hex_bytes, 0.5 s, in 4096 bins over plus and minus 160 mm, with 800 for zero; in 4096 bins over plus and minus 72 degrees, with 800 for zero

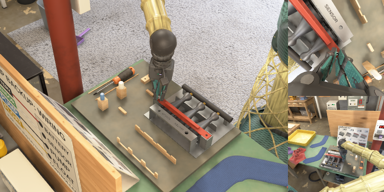R 69 1011 997, 0 100 1, -98 -1 20, 9. Camera 1108, 1 72 70, 100 -1 0

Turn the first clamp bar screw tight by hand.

8367997FE80C7F1E0AFFF
